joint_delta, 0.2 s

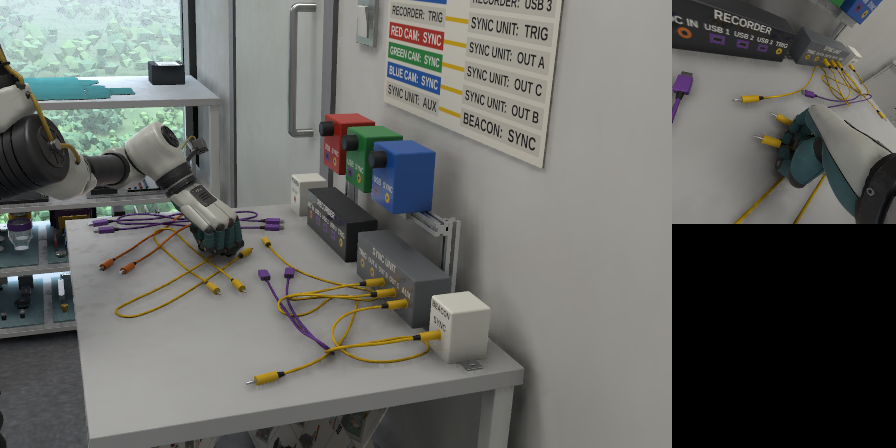R joints -10 21 89 -16 -86 114, 291 -477 -5, 12 -3 -99, -29 -96 0, 0, tips 17 37 105, 19 53 107, 7 43 68, -10 40 60, -21 40 55. Torso joints 453. Base. Camera -955 -890 494, 94 16 -31, 17 -98 3

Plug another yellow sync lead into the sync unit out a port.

R497504515504488498500t502507497i502493497m500500497r500501497l500500499
